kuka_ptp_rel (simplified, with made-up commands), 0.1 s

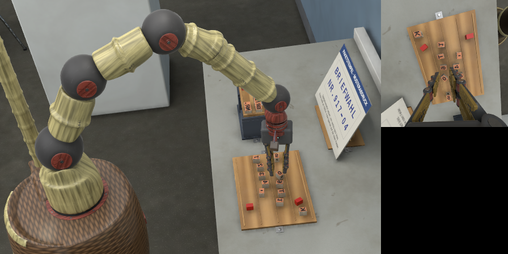R joints 9 31 31 81 1 38 -66, 645 -90 80, 0 1 -100, -83 55 1, 26. Torso joints 278. Camera 6 -1232 1385, 24 73 -64, 90 -41 -13

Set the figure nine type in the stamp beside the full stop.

PTP_REL {A1 0.45, A2 0.28, A3 0.33, A4 -0.02, A5 0.68, A6 -0.90, A7 -0.36}
